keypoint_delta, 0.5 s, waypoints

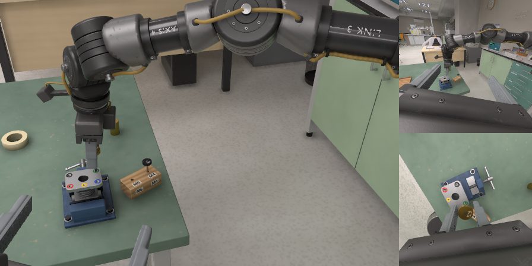R -206 558 684, -10 100 2, -11 -3 99, 36. L -107 321 286, 14 7 99, 97 18 -15, 110. Camera 686, 1 59 81, 100 -2 0

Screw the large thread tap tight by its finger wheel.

R500499500539504535461498467 L500500500
